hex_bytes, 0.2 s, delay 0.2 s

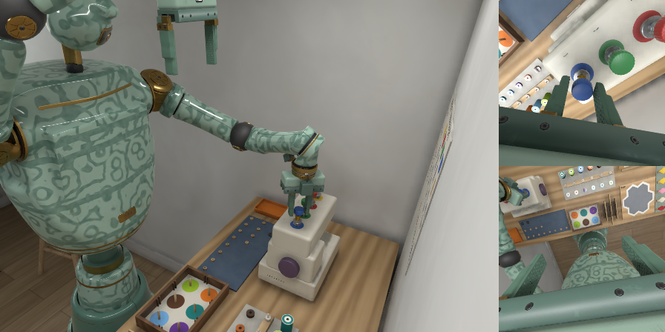R -101 135 669, 5 100 -3, -50 0 -87, 110. L 165 565 813, 0 100 -1, 99 0 17, 35. Base. Camera 847, 2 46 89, 100 -4 0

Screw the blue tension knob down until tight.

8008008008008008000007FC80080A80F7EB2E7AD8800800800
